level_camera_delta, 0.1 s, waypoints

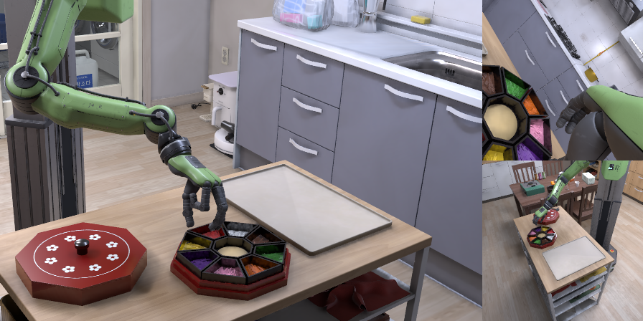R -43 667 1233, 2 93 -38, 84 -22 -50, 45, tips 15 17 125, 24 77 126, 6 77 125, -10 40 66. Base. Camera 788, 2 39 92, 100 -5 0

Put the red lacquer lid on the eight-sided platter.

R460518564497448504499t500501500i500499500m500500500r500500498 B500500501
